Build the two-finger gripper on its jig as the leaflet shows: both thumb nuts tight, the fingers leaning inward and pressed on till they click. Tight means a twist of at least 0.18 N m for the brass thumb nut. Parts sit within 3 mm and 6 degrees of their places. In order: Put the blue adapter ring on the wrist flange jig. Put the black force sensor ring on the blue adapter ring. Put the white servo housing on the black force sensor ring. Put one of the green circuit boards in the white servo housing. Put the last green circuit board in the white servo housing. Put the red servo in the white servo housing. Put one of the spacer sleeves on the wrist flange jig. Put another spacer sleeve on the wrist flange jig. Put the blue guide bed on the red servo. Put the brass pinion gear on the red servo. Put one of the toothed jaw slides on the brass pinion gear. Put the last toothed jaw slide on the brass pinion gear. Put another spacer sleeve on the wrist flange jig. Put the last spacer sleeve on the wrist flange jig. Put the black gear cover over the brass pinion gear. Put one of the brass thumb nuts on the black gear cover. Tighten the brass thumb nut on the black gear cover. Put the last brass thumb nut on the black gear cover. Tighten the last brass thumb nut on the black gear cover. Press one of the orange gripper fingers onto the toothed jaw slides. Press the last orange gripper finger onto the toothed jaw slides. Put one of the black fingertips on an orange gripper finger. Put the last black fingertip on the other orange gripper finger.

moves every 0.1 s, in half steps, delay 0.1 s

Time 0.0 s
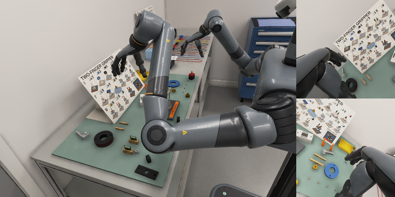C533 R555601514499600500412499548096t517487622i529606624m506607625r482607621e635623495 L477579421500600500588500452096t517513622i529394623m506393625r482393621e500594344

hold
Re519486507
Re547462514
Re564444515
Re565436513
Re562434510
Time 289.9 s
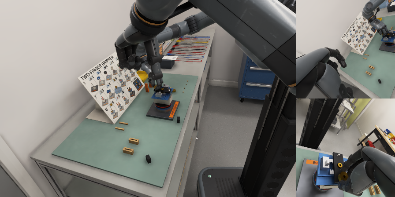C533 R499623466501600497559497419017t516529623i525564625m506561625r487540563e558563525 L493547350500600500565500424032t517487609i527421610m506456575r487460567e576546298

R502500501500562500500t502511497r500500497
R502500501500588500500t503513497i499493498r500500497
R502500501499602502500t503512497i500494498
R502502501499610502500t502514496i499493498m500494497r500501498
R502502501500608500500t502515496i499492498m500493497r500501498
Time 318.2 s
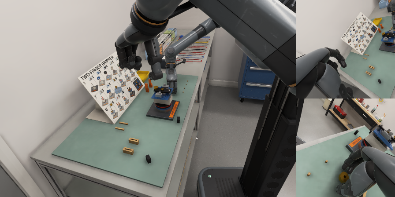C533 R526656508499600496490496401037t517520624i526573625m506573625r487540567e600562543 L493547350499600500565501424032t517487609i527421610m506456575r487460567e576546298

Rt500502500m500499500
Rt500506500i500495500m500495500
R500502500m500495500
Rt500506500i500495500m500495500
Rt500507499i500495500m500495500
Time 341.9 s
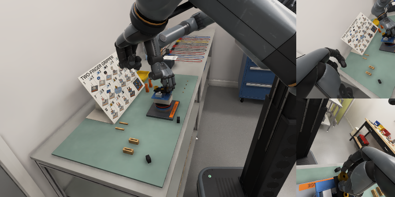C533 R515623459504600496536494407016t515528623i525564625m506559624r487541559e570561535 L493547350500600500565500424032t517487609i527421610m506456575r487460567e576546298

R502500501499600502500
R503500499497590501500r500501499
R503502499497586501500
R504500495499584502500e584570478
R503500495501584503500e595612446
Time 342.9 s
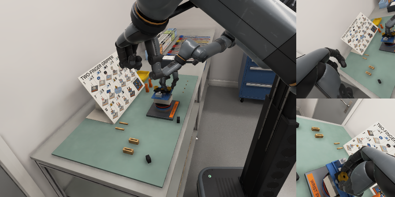C533 R516623460494600497401494488016t515529623i525564625m506559624r486543556e612589521 L493547350500600500565500424032t517487609i527421610m506456575r487460567e576546298

R500500496502610501500t505515496i499492497e475560363
R500498496503594499500t502508499i500496499m500498499
R498498495503572499500t499500500i500500501m500501500
R498498495503546499500t499499500i500501500m500501500
Rt501499500i500502500m500501500
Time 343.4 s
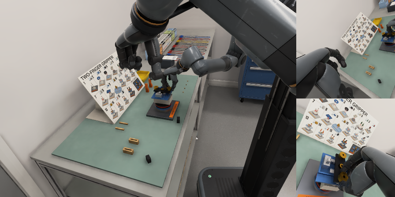C533 R516623459493600503429493570018t514528624i525564625m506560625r486543556e609603489 L493547349500600500565500424032t517487609i527421610m506456575r487460567e576546298

Rt501498500i500502500m500502500
R501500498500500500500t501497500i500503500m500503500
Rt501496500i500504500m500508500r500498504
Rt501499500i500502499r500497506
Rt501501500m500504500r500498507
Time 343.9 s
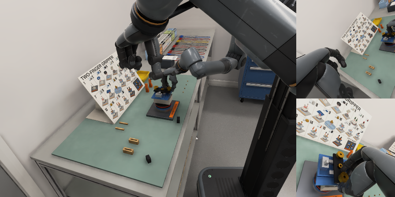C533 R516623459493600503436493576026t515524624i525568625m506565625r487542557e607604485 L493547350499600500565500424032t517487609i527421610m506456575r487460567e576546298

R500498500500486500500r500500506
R500494500500462500500t501501500m500499500
R501496503500432500500r500500503e523480585
R501498503500406500500
R501500503500394500500
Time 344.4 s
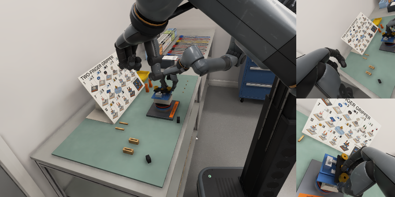C533 R515623459493600502417493555027t516525624i525569624m506569625r487540566e610602495 L493547349500600500565501424032t517487609i527421610m506456575r487460567e576546298

R501500503498390499500e508428635
R499498502498390499500
R497498501497390501500
R498498499497396501500
R497496501498406499500
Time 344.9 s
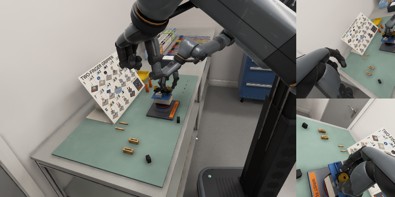C533 R516623459495600496410494457027t517525624i525569624m506568625r487540567e609582530 L493547350499600500565501424032t517487609i527421610m506456575r487460567e576546298

R496498503498412499500
R496498505498412499500e414420532
R496498505498412499500
R497496501498406499500
R499496497499398497500
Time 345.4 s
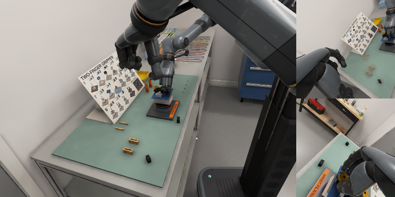C533 R516623460499600494473494404027t517525624i525569624m506568625r487540567e586559543 L493547350499600500565500424032t517487609i527421610m506456575r487460567e576546298

R499496497499392497500
R497496496499388497500
R497498496501388498500
R499498497501388498500
R501500498501400498500
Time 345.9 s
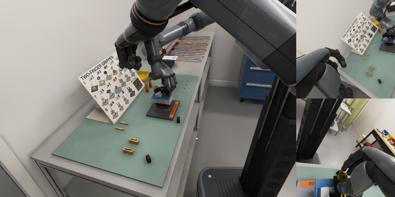C533 R515622459505600496567494426027t517525624i525569624m506568625r487540567e562562530 L493547350499600500565500424032t517487609i527421610m506456575r487460567e576546298

R501502498503422499500e443486452
R500502500503450499500t500505500i500496500m500494500e458476471
R499500502502478501500
R500500500500494500500t500505500i500496500m500494499
Rt500499500m500494500
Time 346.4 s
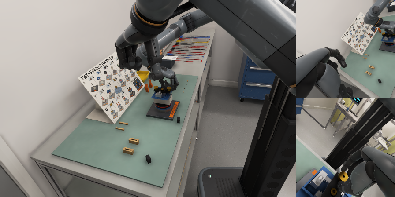C533 R515623459506600500597494478021t517528624i525566625m506564625r487540567e550559519 L493547349500600500565500424032t517487609i527421610m506456575r487460567e576546298

Rt500499500i500501500m500495500
Rt500504499i500498499m500499499
Rt501512498i500495499m500498498r500500498
R499502502t501514497i500494499m500496498r500500497
R499500502500514500500m500496498r500500497
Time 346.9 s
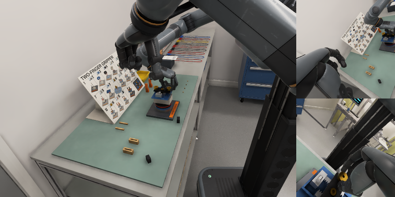C533 R516623459507600500597494479018t516528624i525565624m506561625r487540566e549559519 L493547350499600500565501424032t517487609i527421610m506456575r487460567e576546298

R502500501500536500500i499494499m500494498r500500497
R502500501500564500500t502512496i499493498m500494497r500500497
R502502501500590500500t502514496m500494497r500500497e557496557
R501502503500606500500t503515496i499493498r500500497
R504500502499610502500t503517495i499493498m500494498r500500497
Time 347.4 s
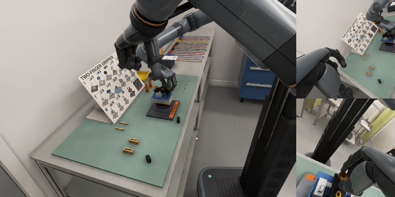C533 R515623459506600498578494437016t516529623i525564624m506560624r487540561e557559527 L493547350500600500565501424032t517487609i527421610m506456575r487460567e576546298

R504500502499610502500r500501497
R504502502497610501500
R504502502497604501500i499492498r500501499
R503500499499592502500
R504502497500582500500r500501499
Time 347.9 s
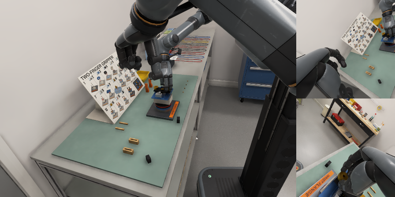C533 R515623460501600494487494401016t516530623i525564625m506560624r487541557e581554543 L493547350500600500565501424032t517487609i527421610m506456575r487460567e576546298

R504500495497578501500e570540498
R503500493497578501500e589594472
R503500495499582502500e598628441
R502500496501594503500
R502500496502606501500
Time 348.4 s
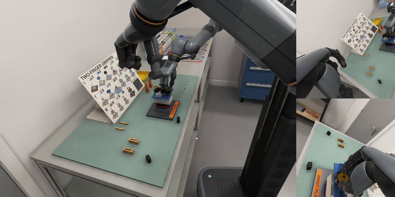C533 R516623460496600494417494445016t515529623i525563625m506560624r487542556e606577534 L493547350500600500565500424032t517487609i527421610m506456575r487460567e576546298

R503500495502610501500
R500500496502612501500
R500500496502612501500t505517495r500501500
R498500495502608501500t504514497i499494498m500495498
R498500495502590501500t501505499i500498499m500498499e465536390
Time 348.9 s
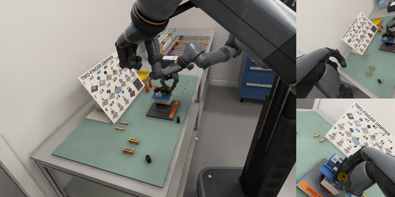C533 R516623460493600499406494534016t516529623i525563625m506560624r486542556e612598505 L493547350499600500565500424032t517487609i527421610m506456575r487460567e576546298

R498500495502566501500t499500500i500501500m500501500r500499500
R497500496503538499500t500499500i500501500m500501500
R497498496t500498500i500502500m500501500
R499498497500502500500t501498500i500502500m500502500
Rt501496499i500504500m500505499r500500501
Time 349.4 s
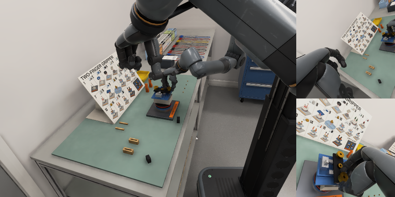C533 R516623459494600504435493576020t514527624i525565625m506562625r487542556e607603487 L493547350500600500565500424032t517487609i527421610m506456575r487460567e576546298

Rt502497499m500507499r500499505
Rt501499500m500505500r500498507
R500500500500498500500t501501500m500502500r500498506
R500498500500480500500r500500505
R499496502500454500500t501501500
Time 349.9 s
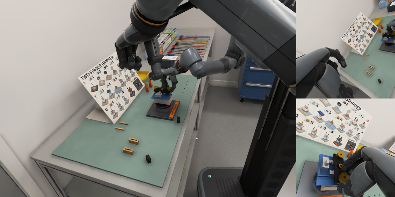C533 R516623459494600503435493576029t516524623i526569625m506569624r487540563e607603487 L493547349500600500565501424032t517487609i527421610m506456575r487460567e576546298

R501496503500424500500r500500502e526476593
R501498503500402500500r500500501
R501500503500394500500e521438632
R501500503498390499500
R499498502498388499500
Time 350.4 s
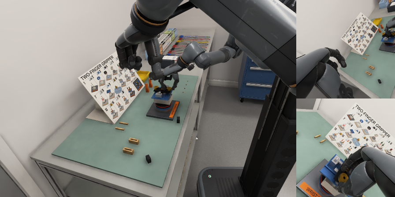C533 R516623459494600499400494503028t517525623i526569625m506569624r487540566e612590519 L493547350499600500565501424032t517487609i527421610m506456575r487460567e576546298

R498498499497390501500
R498498499497398501500
R497496501498406499500
R496496503498412499500
R496498505498414499500e416428522
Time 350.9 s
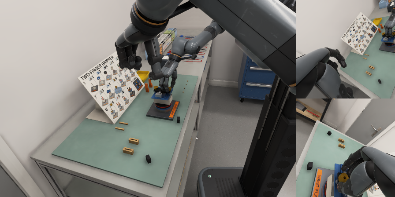C533 R516623459497600495441494419028t517525623i526569625m506569624r487540566e593561543 L493547350499600500565501424032t517487609i527421610m506456575r487460567e576546298

R496498503498412499500
R498496499499404497500e420502477
R499496497499396497500
R497496496499390497500
R497498496499388497500
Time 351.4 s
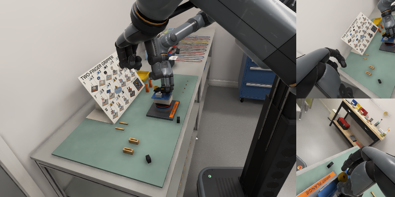C533 R516622460502600495526494404028t517525623i526569625m506569624r487540566e571560536 L493547350499600500565500424032t517487609i527421610m506456575r487460567e576546298

R500498496499388497500
R500498496501392498500
R501500498503408499500
R501502498503432499500t500501500i500498500m500499500
R500502500503462499500t500504500i500495500m500496500
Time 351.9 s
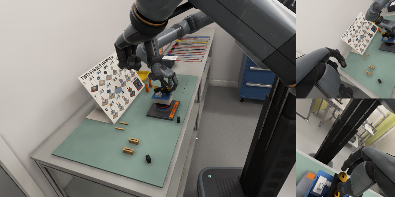C533 R515622459506600499593494465028t517525623i526569625m506569624r487540566e552562520 L493547349500600500565500424032t517487609i527421610m506456575r487460567e576546298

hold
R502500501500498500500t500503500i500495500m500496500
Rt500498500i500500499m500496500
R500500500m500496500
Ri500501500m500496500
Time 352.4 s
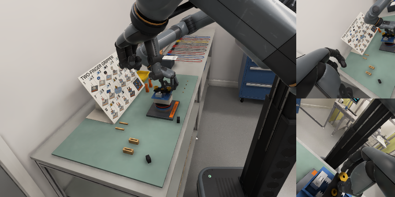C533 R516623459507600500597494475022t517526623i525565624m506563624r487540566e551562519 L493547350500600500565500424032t517487609i527421610m506456575r487460567e576546298

Rt500502500m500500499
Rt500508499i500497500m500498499r500500499
Rt501513497i500494498m500496498r500500497
R500500500500504500500t501510498i500495499
R502500501500522500500t501510498i500495499m500495499r500500497
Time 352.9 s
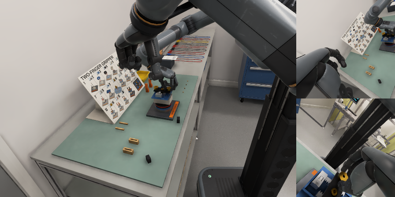C533 R515623459507600500597494475018t517529623i525565624m506562624r487540564e551562519 L493547350500600500565500424032t517487609i527421610m506456575r487460567e576546298

R502500501500546500500r500500497e524496529
R502500501500574500500i500494499r500500497
R502500501500596500500t501511497m500496498r500500497
R502500501497606501500r500500497
R502500501497610501500t502512497i500494498m500496498
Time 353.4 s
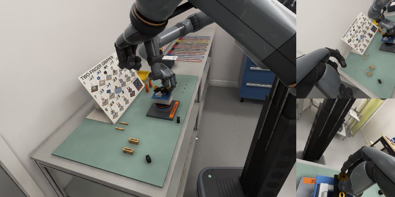C533 R515623459505600496554494416017t516529623i525564625m506560624r487540559e566562532 L493547350500600500565500424032t517487609i527421610m506456575r487460567e576546298

R502500501499610502500t503514496i499493498m500495498r500501498e593478556
R502502501500610500500t503515496m500494498
R502502501499600502500r500501499
R502500501499590502500r500501499
R501500498499584502500
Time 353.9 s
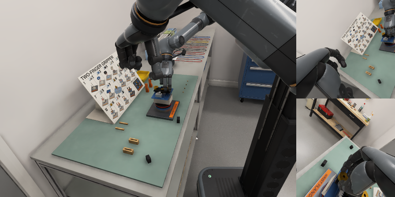C533 R515623460500600494461494408016t516529623i525564625m506560624r487542557e588557544 L493547350500600500565501424032t517487609i527421610m506456575r487460567e576546298

R503500495499582502500e583578476
R502500496499584502500e593616445
R501500498501592503500
R501500498502604501500
R499500497502610501500
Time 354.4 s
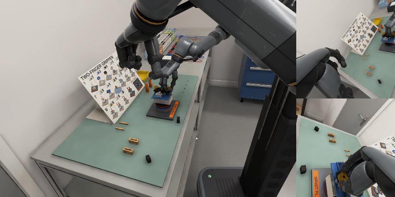C533 R516623460495600495405494469016t516529623i525564625m506560624r487542557e610583528 L493547350500600500565500424032t517487609i527421610m506456575r487460567e576546298

R499500497502612501500
R499500497504610502500
R497500496504610500500t503513496i500494498m500495498r500501500
R497500496503594499500t501506499i500497499m500498499e463538384
R497500496502572501500t500501500i500501500m500501500r500499500
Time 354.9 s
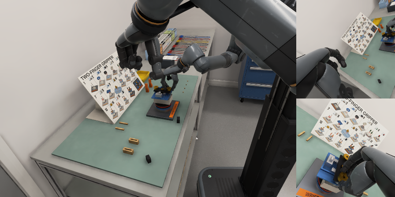C533 R516623459493600502422494563017t516528623i525564624m506560624r486543557e610602493 L493547349499600500565500424032t517487609i527421610m506456575r487460567e576546298

R499500497502542501500t500499500m500501500r500499500
R499498497501516498500t501499500i500502500m500502500
Rt501498500i500503500m500502500
R501500498t501497500i500504500m500503500
Rm500503500
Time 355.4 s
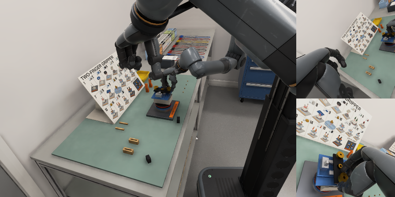C533 R515623459494600503436493576023t516526624i525567625m506563624r487542557e607604486 L493547350499600500565500424032t517487609i527421610m506456575r487460567e576546298

Rt500499500i500501500m500502500
R500498500500484500500t500501500m500503500r500499504
R500496500500460500500m500503500r500498506
R501496503500430500500r500498506e527480586
R500498504500406500500r500500505
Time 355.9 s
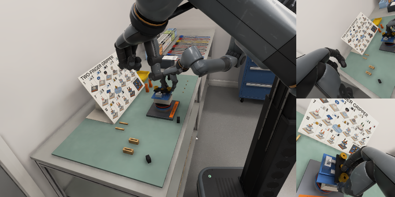C533 R515623458494600502421494561027t516525624i525569625m506568624r487540561e609603490 L493547349500600500565501424032t517487609i527421610m506456575r487460567e576546298

R500498504500394500500r500500504e525444632
R501498503499390502500
R499498502497390501500
R498500499498390499500
R498498499498396499500
